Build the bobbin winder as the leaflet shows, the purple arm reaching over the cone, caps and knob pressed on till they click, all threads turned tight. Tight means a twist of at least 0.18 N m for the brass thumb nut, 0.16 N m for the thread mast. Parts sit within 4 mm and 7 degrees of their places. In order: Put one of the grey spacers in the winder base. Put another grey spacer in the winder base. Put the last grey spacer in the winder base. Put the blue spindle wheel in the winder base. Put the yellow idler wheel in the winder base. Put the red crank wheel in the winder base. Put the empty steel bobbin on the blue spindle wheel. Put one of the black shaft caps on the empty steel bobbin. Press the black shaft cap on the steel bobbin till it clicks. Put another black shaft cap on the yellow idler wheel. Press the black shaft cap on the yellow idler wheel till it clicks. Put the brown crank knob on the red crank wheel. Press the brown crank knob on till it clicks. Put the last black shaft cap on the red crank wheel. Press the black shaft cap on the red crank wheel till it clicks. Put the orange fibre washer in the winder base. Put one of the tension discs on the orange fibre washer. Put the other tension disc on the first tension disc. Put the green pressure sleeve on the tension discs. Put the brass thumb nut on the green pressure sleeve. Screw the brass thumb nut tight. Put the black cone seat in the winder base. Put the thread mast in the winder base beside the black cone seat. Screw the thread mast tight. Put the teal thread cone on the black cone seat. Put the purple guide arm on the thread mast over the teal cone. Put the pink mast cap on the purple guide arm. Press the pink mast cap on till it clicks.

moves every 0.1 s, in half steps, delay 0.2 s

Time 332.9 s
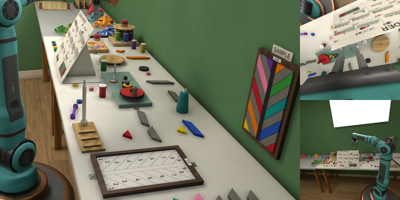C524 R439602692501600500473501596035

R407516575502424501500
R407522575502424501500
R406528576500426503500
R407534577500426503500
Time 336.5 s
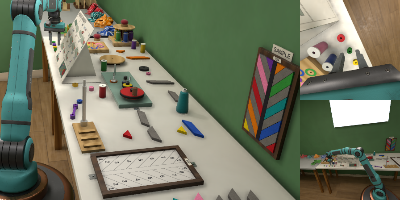C524 R369666785500600500400500494035

R502528500
R502530498
R500532498
R500526498
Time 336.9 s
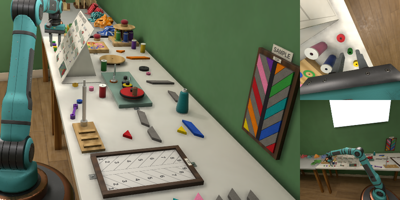C524 R369669785500600500400500494035

R500518498
R500508498
hold
hold
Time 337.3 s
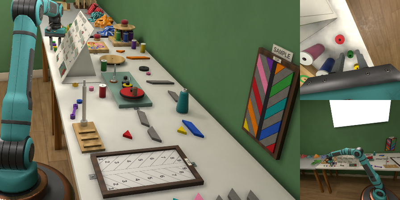C524 R369674785500600500400500494035

R500498498500498500465
hold
hold
hold
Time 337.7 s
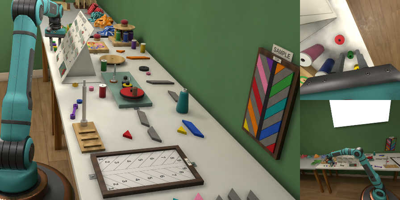C524 R369675785500600500400500494032

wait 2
R498484498
R500466496
R503436482
R508410464
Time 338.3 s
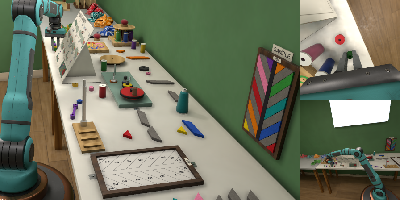C524 R369674785500600500400500493016

R517390433
R525378403
R530378382
R535380370
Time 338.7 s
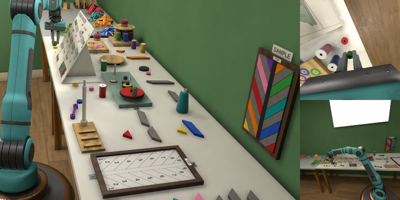C524 R371661779500600500400500493016

R541386368
R549388369
R561392372
R571392375
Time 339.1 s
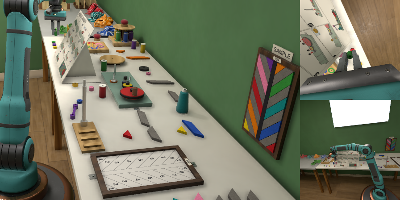C524 R377642759500600500400500493016

R584396382
R594398386
R606404393
R613406400
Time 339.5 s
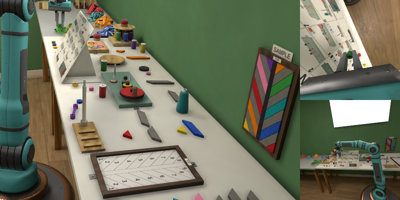C524 R389625740500600500400500493016

R621410404
R627414406
R633424405
R635434403
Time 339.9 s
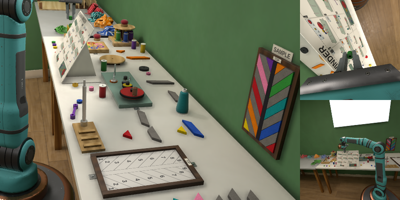C524 R407610724500600500400500493016

R637452397
R638468393
R634494387
R630516383
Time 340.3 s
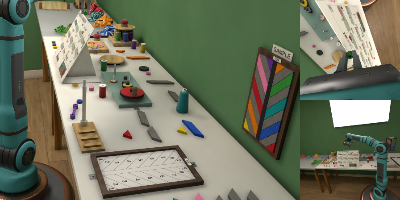C524 R428601708499600500400499493016

R620546384
R612572385
R597598396
R587620406
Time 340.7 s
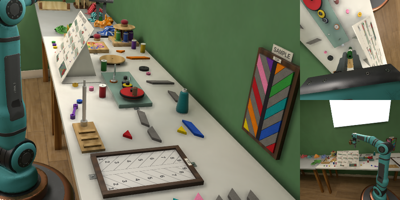C524 R449604690499600500400499493016

R569638423
R556652436
R541656455
R528650468
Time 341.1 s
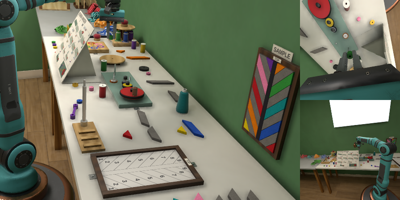C524 R462623675499600500400499493016

R515630481
R509608489
R503576492
R500550496
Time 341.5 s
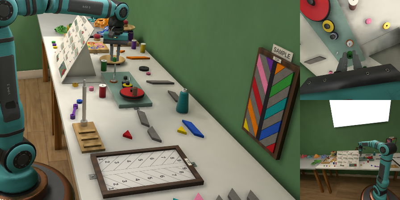C524 R467647670500600500400500493016

R498526498
hold
hold
hold
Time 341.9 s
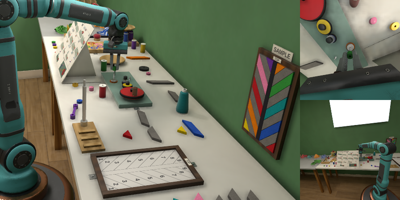C524 R467655670500600500400500493016

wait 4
R498500500
hold
hold
R498504498
R498510498
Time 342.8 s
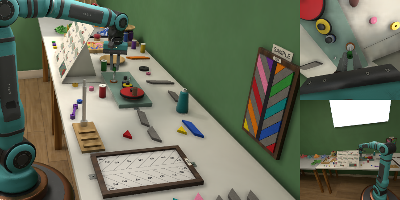C524 R467656670500600500400500493016

R498516498
R498518498
R498520498
R498522498
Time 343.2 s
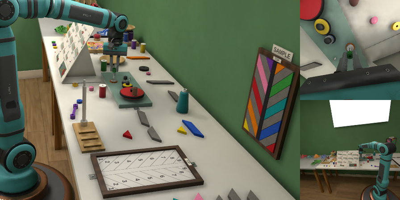C524 R467658670500600500400500493016

R498528498
R498534500
R500532500
R500526500
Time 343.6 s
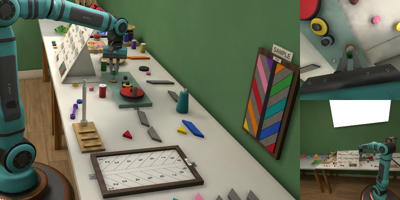C524 R467662670500600500400500493016

R500516498502500500500
R498510498
R498506498
hold
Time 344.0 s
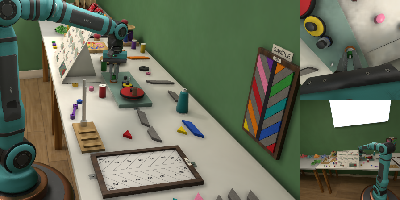C524 R467666670500600500400500493016

hold
R498500500500500500510
hold
hold
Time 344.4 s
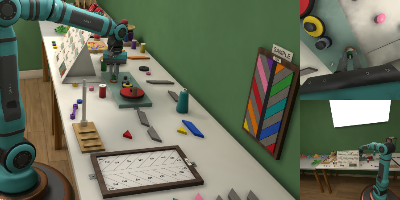C524 R467667670500600500400500493017

R498498498
R498496498
R500484498
R500468498500502500500
R498442496500510500500
R492424493500522500500
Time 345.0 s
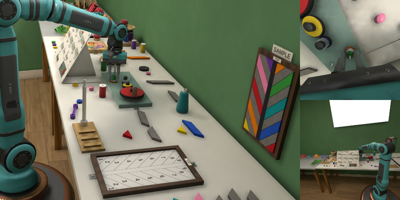C524 R467667670500600500400500493026

R481422483500544500500
R467436471500566500500
R457458459500584500500
R450476454500592500500
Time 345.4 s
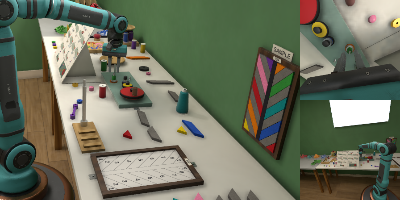C524 R466657669500600500400500503026

R449490455500594500500
R450496456500596500540
R451500459500596500540
R452500461500596500540
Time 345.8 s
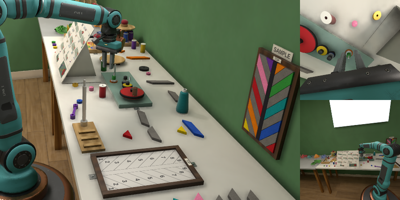C524 R459652663500600501413500550026

R452500463500596500536
R452498464500598500500
R451500465499598502500
R450500468499598502500
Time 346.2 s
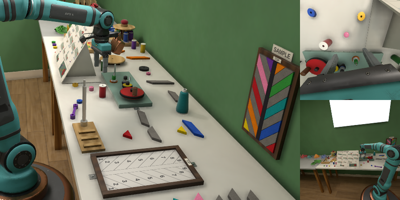C524 R451652656500600501451500587087

R447504473500596502500
R446506477500596500500
R441510484500596500500
R439514490500596500500
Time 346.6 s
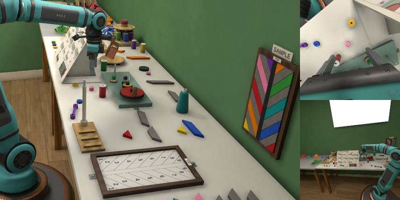C524 R443652651500600500504500600094

R435520500500596500500
R435526507500594500500
R433530515500588500500
R432534519501576502500
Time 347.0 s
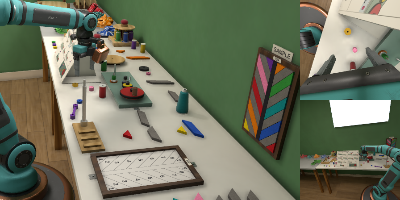C524 R434655649500600500555500584094

R433540523501552501500
R438546522502530501500
R452542518
R469534510
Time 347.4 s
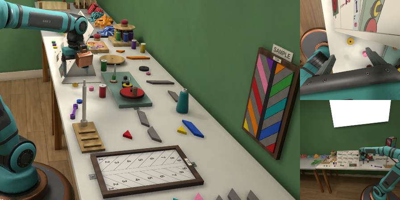C524 R423660652501600500586499552094

R485520503
hold
hold
hold
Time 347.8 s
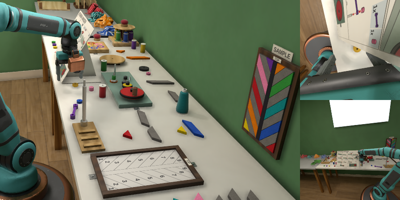C524 R417666655500600501588499547094

R498504499
R499512497499498502500
R499522497497498501500
R500528496
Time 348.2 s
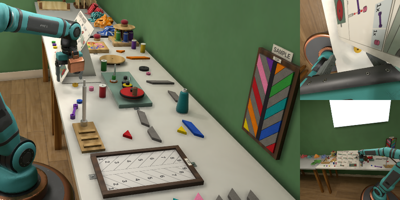C524 R417667654500600501588499547094

R499532497
R499530497
R498526499
R498518499
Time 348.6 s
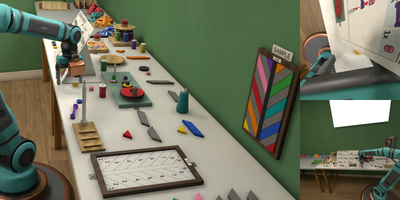C524 R417672654500600500588500548094

R498510499
hold
hold
R498498499500500500460
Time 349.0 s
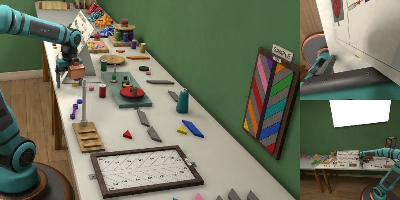C524 R417675654500600499588500548094

R498498499500500500460
R500498500500500500460
R498498499500500500460
R498498499500500500460
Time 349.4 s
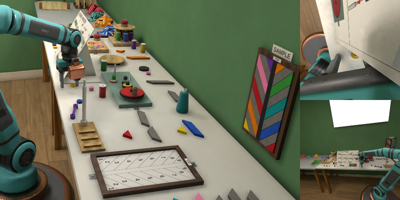C524 R417675654500600499588501548049

R498498499
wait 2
R498484499
R501468498
R513440493
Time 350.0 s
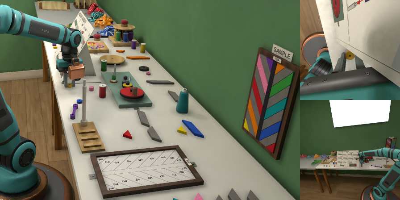C524 R417675654500600499588501548025

R527420485500496500500
R543414476500478500500
R554420473500454500500
R557434473501430498500
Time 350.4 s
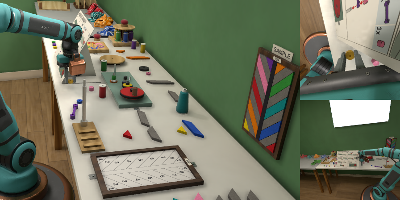C524 R419668653500600499588501548025

R553448478501416498500
R550460484501408498500
R548466490500406500500
R548472498500404500500
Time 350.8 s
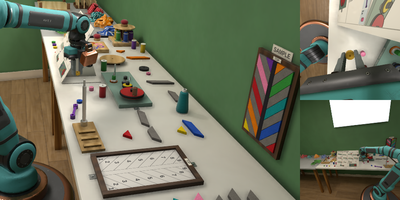C524 R428657649499600500568501573025

R547476503500402500500
R545480507500402500500
R545484509500402498500
R543486513500402498500
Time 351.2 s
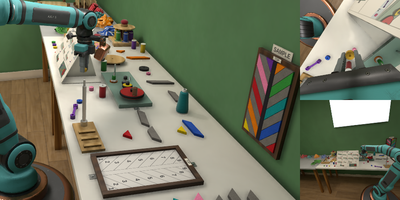C524 R436652649499600500521500598025

R543490517500402500500
R541490519502402500500
R542494519502402501500
R541496521502402501500
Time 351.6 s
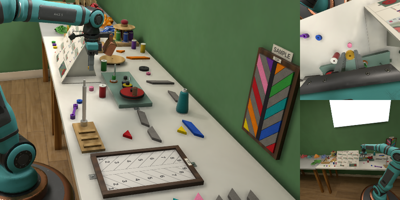C524 R443650651500600499467501594025

R540496523500402500500
R539496526500402500500
R539498525500402500500
R542498526502404499500
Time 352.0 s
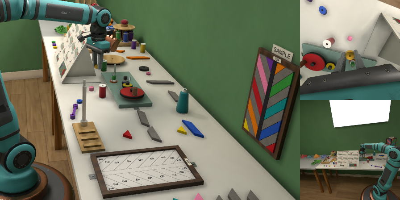C524 R450649654499600500422500563025

R542498528502404499500
R546500531500404500500
R547500534500404500500
R546504536500410500500
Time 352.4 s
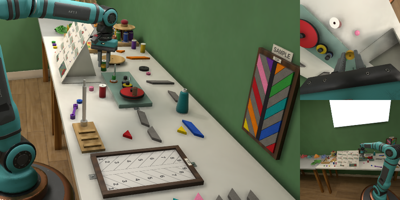C524 R457649659500600500401500514025

R543508538500418500500
R533518538500436500500
R522528537500456500500
R509532527500476500500
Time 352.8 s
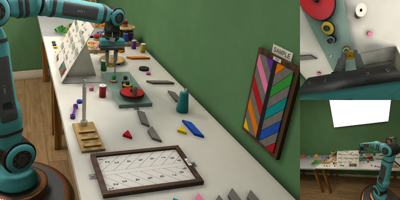C524 R464650664500600500407500463025

R502530515
hold
R500508500
hold
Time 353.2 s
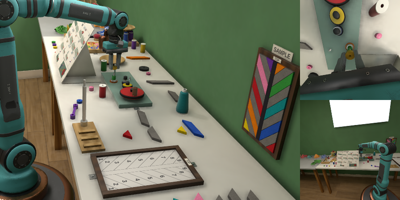C524 R467655670500600499416499445025

hold
hold
R498504499502498501500
R497508498
R497516498
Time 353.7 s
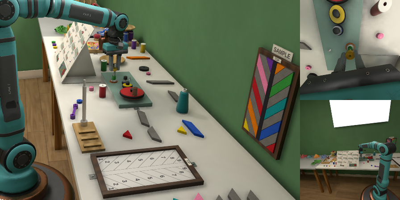C524 R467656670500600499416500445025

R497518498
R498520499
R500518500
R498514499
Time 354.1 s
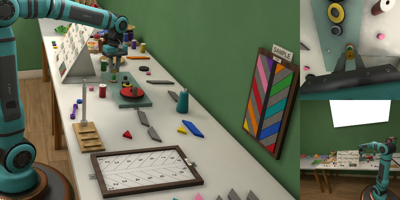C524 R467659670499600500417499444025

R498510499
R498506499
R498504499
hold
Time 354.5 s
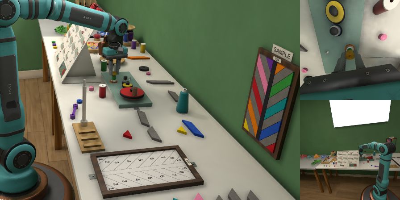C524 R467662670500600500417500444025

hold
R498504499500546500500
R498504499500594500500
R498504499500632500500
R498504499500644500500
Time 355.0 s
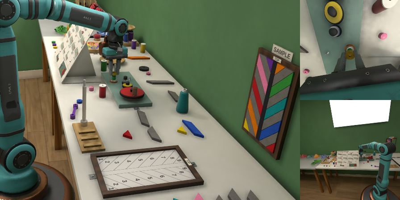C524 R467662670500600500412500453025

R498504500500646500500
R498504500500646500500
R498504498500648500500
R497504499500648500500
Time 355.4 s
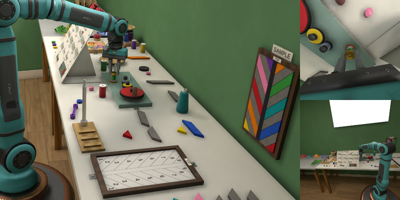C524 R467662670500600500404500529025

R497504499500648500500
R497504500499646501500
R497504501499646502500
R497504501499646502500
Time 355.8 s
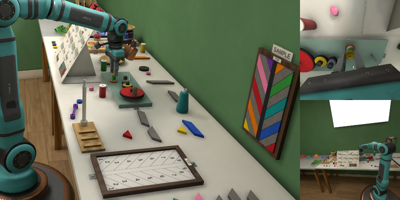C524 R467662670500600500456500590025

R498504500500646500500
R498504500500646502500
R498504500500646502500
R498504501501648502500
